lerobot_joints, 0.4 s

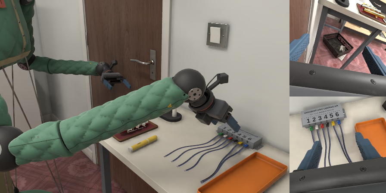R joints 32 23 -18 87 45 -68 -28, 959 -237 964, 58 41 -70, 66 -74 12, 70. L joints -30 31 10 120 -81 44 -63, 510 331 871, 64 -72 -26, -71 -68 16, 110. Torso joints 821. Camera 804 -964 1328, -11 93 -36, 99 12 0
{"right_j1.pos": 32.4, "right_j2.pos": 22.6, "right_j3.pos": -18.1, "right_j4.pos": 86.7, "right_j5.pos": 44.8, "right_j6.pos": -67.9, "right_j7.pos": -28.2, "right_grip.pos": 64, "left_j1.pos": -29.6, "left_j2.pos": 30.8, "left_j3.pos": 9.9, "left_j4.pos": 119.9, "left_j5.pos": -81.4, "left_j6.pos": 43.8, "left_j7.pos": -63.2, "left_grip.pos": 100, "t1.pos": 821.3}

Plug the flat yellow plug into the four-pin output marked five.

{"done": true}
